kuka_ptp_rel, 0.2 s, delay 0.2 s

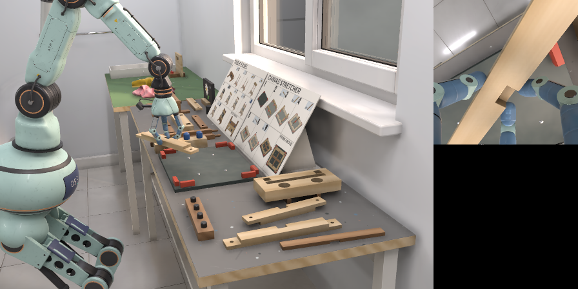R joints 1 11 119 1 39 -49, 386 -8 95, 1 1 -100, 69 72 1, 34, tips 0 -32 146, 16 14 144, -17 13 144. Torso joints 190. Base. Camera 601 -1543 585, -3 95 -32, 100 1 -5

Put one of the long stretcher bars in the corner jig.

PTP_REL {A1 4.11, A2 3.33, A3 -3.20, A4 0.92, A5 0.13, A6 5.69}
GRIP(18.6)
